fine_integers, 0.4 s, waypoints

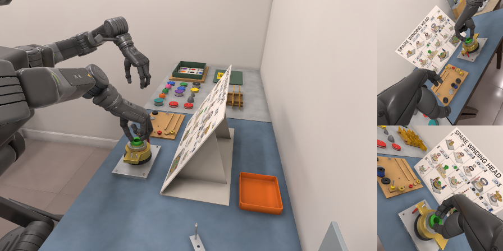R 478 -18 95, 2 1 -100, 97 25 2, 16, tips 14 29 125, 23 61 125, 6 61 125, -10 40 66, -22 39 59. L 432 274 162, 0 0 -100, -81 58 0, 61, tips 15 -9 124, 24 -85 126, 6 -85 125, -10 -40 66, -21 -40 59. Base. Camera 619 -703 533, 2 87 -50, 100 -1 3
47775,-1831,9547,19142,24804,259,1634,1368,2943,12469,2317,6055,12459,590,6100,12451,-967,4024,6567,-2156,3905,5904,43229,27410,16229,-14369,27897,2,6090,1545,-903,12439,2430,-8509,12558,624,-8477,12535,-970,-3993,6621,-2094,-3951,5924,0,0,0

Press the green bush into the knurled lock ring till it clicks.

47918,-1844,9469,19135,24806,212,54,1587,4262,12128,2323,5863,12420,588,5770,12339,-961,4017,6044,-2040,4005,5539,43352,27418,16227,-14373,27905,20,6091,1539,-930,12439,2426,-8540,12551,626,-8484,12532,-972,-4010,6561,-2160,-3954,5860,-1,2,1
